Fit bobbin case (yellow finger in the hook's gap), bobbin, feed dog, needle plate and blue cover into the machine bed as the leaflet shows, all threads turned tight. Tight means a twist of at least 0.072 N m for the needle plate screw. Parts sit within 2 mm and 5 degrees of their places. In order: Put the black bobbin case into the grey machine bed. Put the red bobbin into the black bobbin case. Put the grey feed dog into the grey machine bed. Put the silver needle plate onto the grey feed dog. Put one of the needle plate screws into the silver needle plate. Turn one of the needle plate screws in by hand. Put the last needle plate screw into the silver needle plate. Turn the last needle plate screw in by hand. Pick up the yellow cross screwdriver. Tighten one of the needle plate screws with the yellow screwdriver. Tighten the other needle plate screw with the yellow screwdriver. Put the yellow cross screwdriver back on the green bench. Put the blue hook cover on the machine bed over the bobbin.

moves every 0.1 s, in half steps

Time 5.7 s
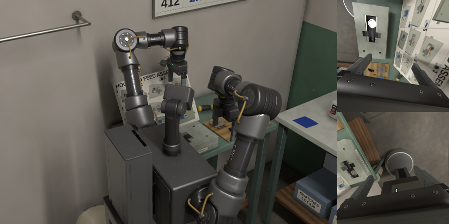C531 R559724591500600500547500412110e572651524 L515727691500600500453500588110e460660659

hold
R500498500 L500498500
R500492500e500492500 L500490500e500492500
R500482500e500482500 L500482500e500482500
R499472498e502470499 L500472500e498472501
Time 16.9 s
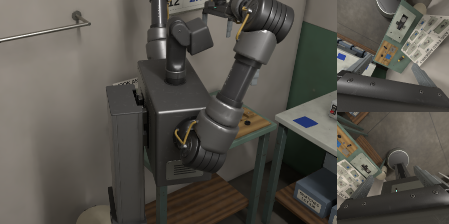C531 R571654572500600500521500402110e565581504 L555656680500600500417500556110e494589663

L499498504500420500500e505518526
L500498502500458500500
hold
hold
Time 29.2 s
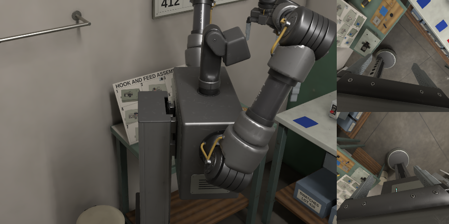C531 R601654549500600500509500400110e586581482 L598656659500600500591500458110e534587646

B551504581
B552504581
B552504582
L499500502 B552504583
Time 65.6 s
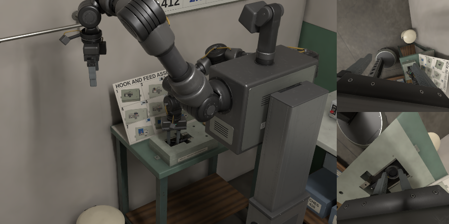C531 R512779651500600500401500485030e560683678 L443656569500600500491500600110e486587521

hold
R500500500500500500505
hold
hold
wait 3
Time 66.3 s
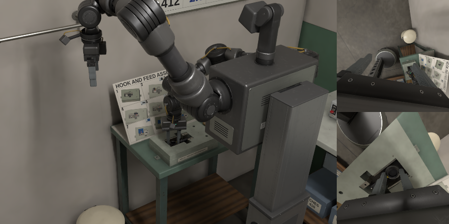C531 R512779651500600500401500485035e560683677 L443656569500600500491500600110e486587521

R501494498
R500486500
R500478500
R500472500
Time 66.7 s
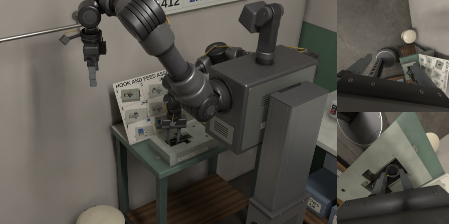C531 R512776651500600500401500485035e560682678 L443656569500600500491500600110e486587521

R501474498
R500482500
R500492500
hold
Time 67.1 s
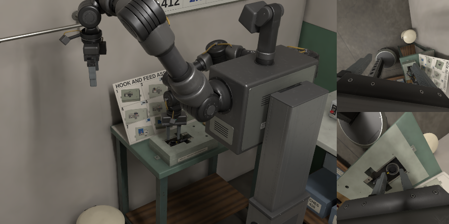C531 R512773651500600500401500485035e560679679 L443656569500600500491500600110e486587521

hold
hold
R503500500
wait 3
R500492500
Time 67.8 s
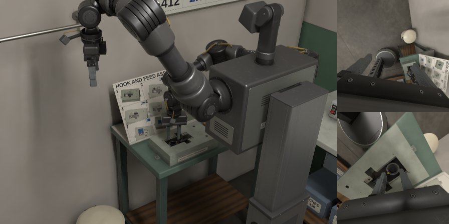C531 R512773651500600500401500485035e560679679 L443656569500600500491500600110e486587521

R503486502500500500505
R515480510
R529478521
R552484534500498500500
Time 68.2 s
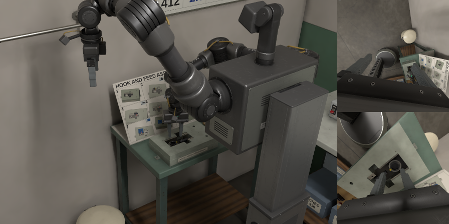C531 R515770653500600500401500485040e562677683 L443656569500600500491500600110e486587521

R571494548
R587502560500498500500
R595506563e580492574
R597508564500498500500e588496570
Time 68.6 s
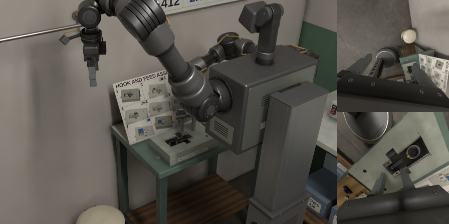C531 R531769664500600500401500483040e576676697 L443656569500600500491500600110e487587521

R597508564e591496565
R597510564498498499500
R597512564
R597508564500498500500
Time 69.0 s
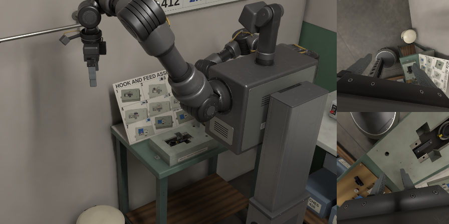C531 R551771677500600500402500482040e595676709 L443656569500600500491500600110e487587521

R598508565
R597508564500498500500
R597510564
R597510564501498498500e608494521
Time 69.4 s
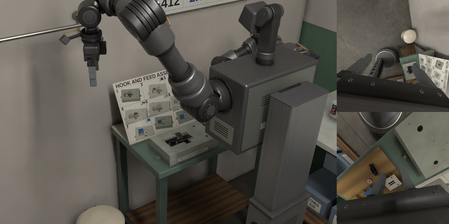C531 R571773691499600500402499481040e618676717 L443656569500600500491500600110e487587521

R595510563501496498500e606490514
R586510559e597490508
R576514549
R555516537
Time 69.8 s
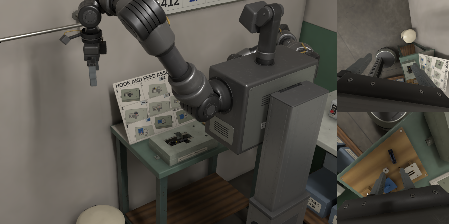C531 R587775701500600500402500479040e638674719 L443656569500600500491500600110e487587521

R535518523
R516516512
R503510502
hold
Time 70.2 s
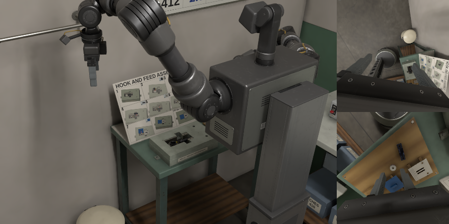C531 R593779706500600500402500479040e643676718 L443656569500600500491500600110e487587521

R498502499
hold
hold
hold
hold
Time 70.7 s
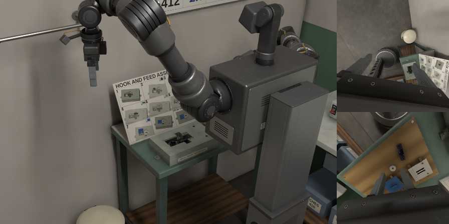C531 R593779706500600501402500479040e642676718 L443656569500600500491500600110e487587521

R500508500500500500491
R502516501
R502528501
R500534500
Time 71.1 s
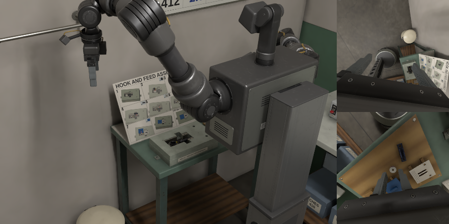C531 R593783706500600500402500479031e642678718 L443656569500600500491500600110e487587521

R500532500
R500526500
R502518501
R500510500
